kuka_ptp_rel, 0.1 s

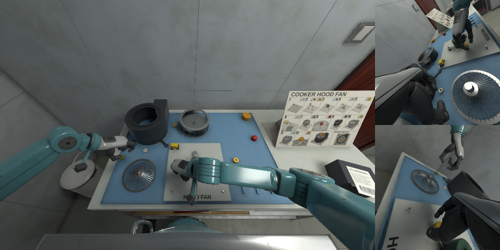R joints 42 24 -80 118 20 -67 36, 326 30 848, 0 0 -100, 62 78 0, 17, tips 16 25 125, 15 70 125, 7 43 74. L joints 13 61 -21 117 71 -57 -21, 399 274 903, 0 0 -100, -63 78 0, 16, tips 17 -25 107, 17 -69 108, 6 -44 74. Torso joints 351. Base. Head 0 49. Camera 132 0 1404, 66 0 -75, 0 -100 0

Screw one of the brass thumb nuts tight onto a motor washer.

R: PTP_REL {A1 1.99, A2 1.99, A3 -0.15, A4 -0.70, A5 2.48, A6 2.30, A7 -0.64}
R: GRIP(17.2)
L: PTP_REL {A1 0.14, A2 -0.05, A3 -0.04, A4 -0.03, A5 0.00, A6 -0.12, A7 0.03}
SET_base({forward -0.2, left 0.2, turn_left 0.04})
